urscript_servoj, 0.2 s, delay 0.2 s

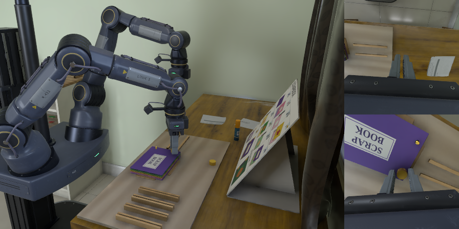R joints -29 52 1 69 -20 70 10, 526 29 46, 0 0 -100, -48 88 0, 28. L joints -8 16 -6 88 -19 78 6, 455 263 160, 0 0 -100, 2 100 0, 6. Torso joints 337. Base. Camera 838 -817 510, -33 88 -35, 93 36 1
servoj([-0.4974, 0.9072, 0.0259, 1.2129, -0.3429, 1.2187, 0.1684]) # right
rq_move(191) # right
servoj([-0.1454, 0.2707, -0.0962, 1.5393, -0.3301, 1.3580, 0.1100]) # left
rq_move(242) # left
set_torso([0.337])
set_base([0.000, 0.000, 0.0000])

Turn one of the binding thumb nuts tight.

servoj([-0.3985, 0.9206, 0.2113, 1.2086, -0.4914, 1.2596, -0.6364]) # right
rq_move(237) # left
set_base([0.000, 0.000, -0.0001])
